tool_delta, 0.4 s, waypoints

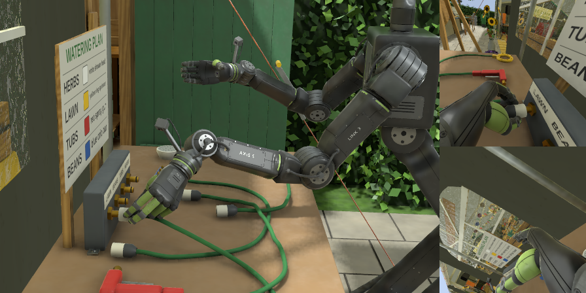R -41 290 1824, -14 -16 -98, -99 3 14, 96, tips 15 -12 123, 21 106 124, 4 106 125, -13 107 122, -28 104 102. L -177 524 1236, -71 70 -2, -3 0 100, 22, tips 15 -27 124, 24 -63 125, 7 -66 125, -10 -43 56, -22 -42 51. Camera 600, 1 28 96, 100 -3 0

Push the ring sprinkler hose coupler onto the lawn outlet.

R500500500500500500500 L505501504501500499485t504470489i498514496m499515494r500500500l500500500
